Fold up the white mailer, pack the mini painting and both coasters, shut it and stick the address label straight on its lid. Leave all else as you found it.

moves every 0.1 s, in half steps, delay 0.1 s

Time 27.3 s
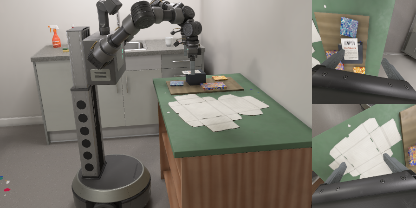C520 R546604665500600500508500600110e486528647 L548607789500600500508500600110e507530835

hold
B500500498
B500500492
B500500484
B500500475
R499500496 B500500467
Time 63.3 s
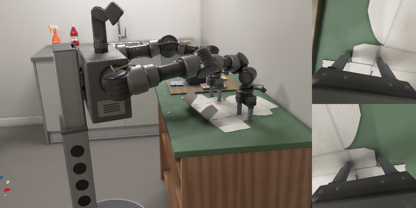C520 R606655625499600505532505405080e550576593 L583655695501600496532495405080e516575692

R495502512 L503502486
R497502510 L503502488
R498498506 L502498492
R498494506 L502492496
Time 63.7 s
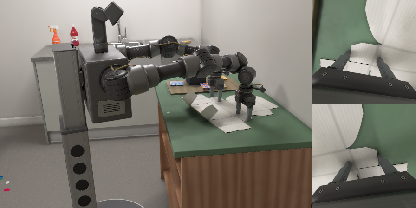C520 R606655626498600504531505405080e549576594 L583655693501600496532496405080e517576690

R498486506 L502486494
R498480506 L500480494
R498474508 L501476490
R497472510502500500490 L503472490498500498490
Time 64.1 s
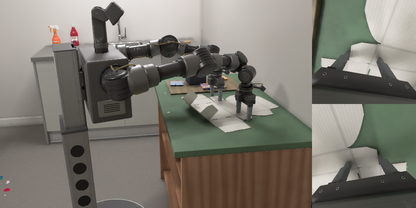C520 R605653626498600505531505405080e549574595 L583653693501600496532495405080e516573690

R498468508508500502500 L503470490492500498500
R495466510518498505478 L503466490482502495478e492478532
R495468512525498510500 L503468486474502492500e489480551
R493472522529498512482 L507472478471502490482
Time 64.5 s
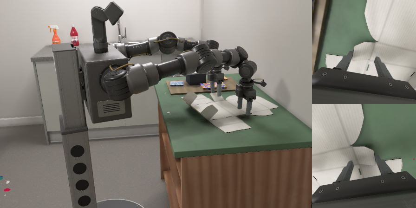C520 R606645626497599510531511406056e550569589 L583645694504599490532489406056e515569696

R492476526531500512500 L508476474469502490500
R492478530531500510491 L510480467469502490490
R494480526526500508500 L512482467472500492500
R490484527520500507492 L512486467478500493493
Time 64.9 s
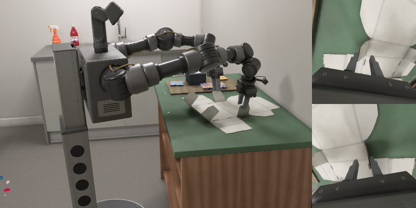C520 R604640632490594531530533410032e553568581 L585640688510595469530467410032e512567706

R486492535518500507500 L512494465482500495500
R485500541518500505500 L512500463482500495500
R485510549520500505500 L517510453480500493500
R485518551520500507500 L517518449480500493500
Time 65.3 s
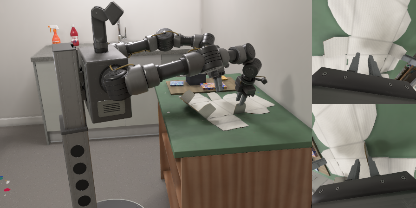C520 R601639638487590541528543414025e554571578 L587639681513590459528457414025e512570708

R483528551516500507500 L517528449484500495500
R483536551512500505500 L517534451488500497500
R485542541 L513540459
R490544527 L510542473
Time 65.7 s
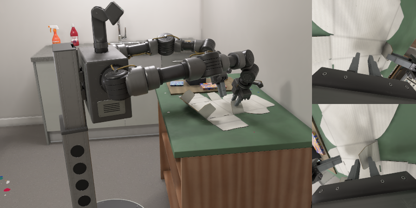C520 R598646650483585550527553420025e554578581 L591646670516585450527447419025e514577705

R495536514 L505536484
R500522504498500498506 L502520498502498498505
R507482486490500495500 L497480514510500503500
R510450467478500493508 L488446531522500507507
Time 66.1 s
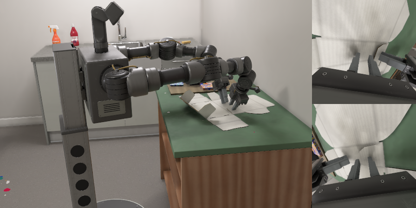C520 R597651651483585549527552419030e554579583 L591651669517585451527448419030e515579703

R515436451469500490500 L483436547531500510500
R518448439463500488506 L476448557535500512506
R520472439463500488500 L478472561537500512500
R522492443463500486500 L478492557539500512500
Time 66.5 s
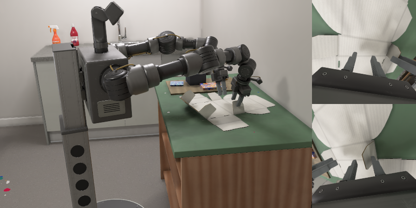C520 R601640641490595530530532410042e550568590 L588640678510595470530468410042e515568695

R519512453467500484500 L460514540537500514500
R520520465471502480492 L437518520531500516496
R517522485477502479500 L414508497523502519500
R518520501483500479487 L403492478513502523493
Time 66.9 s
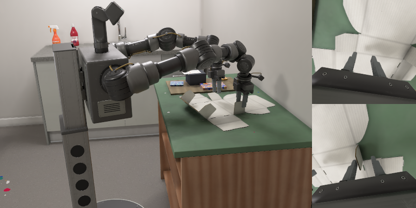C520 R605643632504600507531506405041e548567594 L576642685498600495532495405038e514562694

R521518509493500486500 L402484466503500524500
R524522507499500490497 L402484464496500526495e480460531
R522518505 L406490466492500528500e480466527
R514512505 L410496468490500527495e485474521
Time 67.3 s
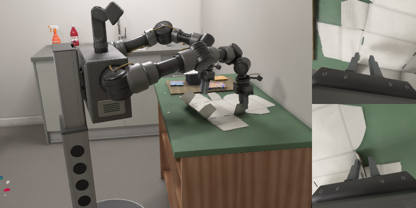C520 R609646634511599504532500405026e547571598 L559639679484599495532500405030e510554700

R508504504 L427500473493500520500e486484525
R506500504 L449500481
L469504486
R502502500500500500497 L483508491
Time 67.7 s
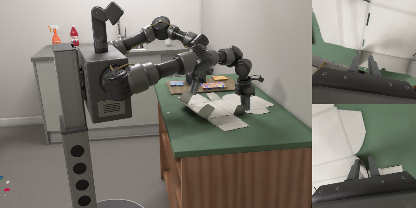C520 R611647635512599504532500405026e546574601 L546638675474596492532501405025e508551704

R502502500500500500497
hold
hold
hold
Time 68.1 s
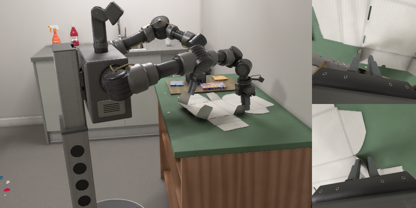C520 R611648635512599504532500405023e546574601 L545638674474596492532501405025e508551704

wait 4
R500500498
hold
hold
hold
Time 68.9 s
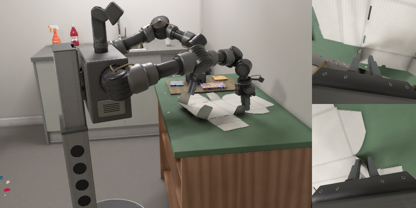C520 R611647634512599504532500405023e546573600 L545638674474596492532501405025e508551704

R498500504500496500507 L512496505498496496500
R492500507500492500520 L525486516499492490505
R487502511 L544484531493492482500
R481504515500498500518 L557488544488494473511
R477506519498500500500 L566500560482496467500
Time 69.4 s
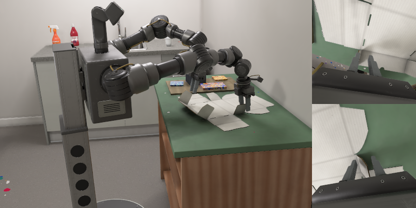C520 R609648636511599504535500406050e546572599 L551636678482598489535496407036e505550711

R475508520496500500514 L568510572478498465506
R475514520494500498500 L567520578476496468500
R475518518496500498504 L565524578474496472500
R479522513496500498500 L560528570473496476500
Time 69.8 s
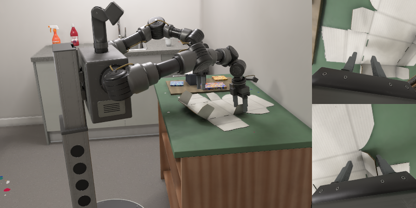C520 R603651641513599501535497406075e545571600 L566639694506596472534471410042e500558727

R488520505496500500500 L553528557477498483500
R492518504 L542530539481498489500
R496516502 L533528522484500493503
R498516500 L520526503490500495500
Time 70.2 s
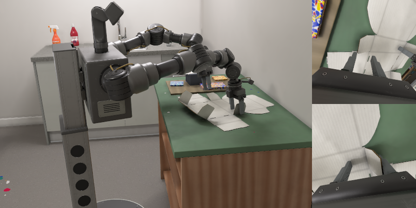C520 R602654642513599500535495406075e545573602 L574644703514590459532457416042e500567732

R498514500 L511522491494500496500
L505516490
R498514500498500500500 L502508498
hold
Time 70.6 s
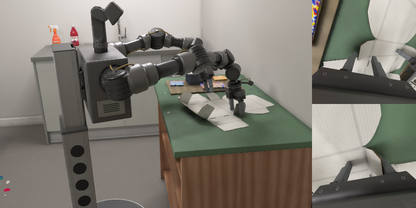C520 R601654642513599501535496406074e545573601 L576648702517588456531453417045e500571732

hold
hold
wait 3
L504502502
hold
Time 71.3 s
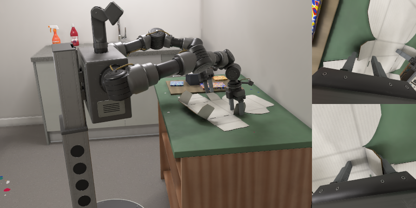C520 R601654642513599501535496406074e546573601 L576648702517588456531453417045e500571732

hold
hold
L504510492
L507516486
L509510485
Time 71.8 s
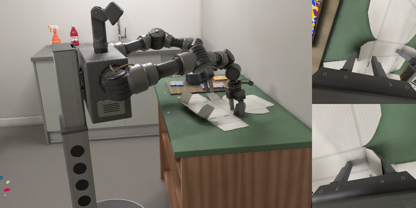C520 R601654642513599501535496406074e546573601 L577649701517588456531453417045e501572731

L509496487500500500497
L507482486
L507474484
L507472482502500502496
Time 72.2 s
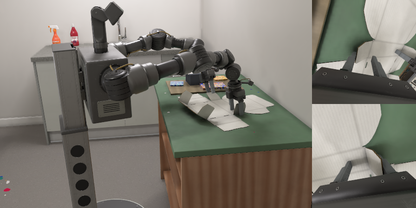C520 R601654642513599501535496406074e546573601 L578646698517588456531453417042e502570729

L509472481504500502496
L511472479508500502500
L511476477510500505494
L512482473508500504500
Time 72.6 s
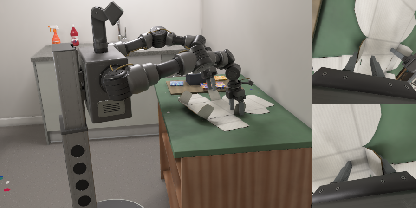C520 R601654642513599501535496406074e546573601 L579641694515590460532457416033e505566723

L514488469504500502493
L514496465498500498500
L516502461492500496500
L519512455486500495500
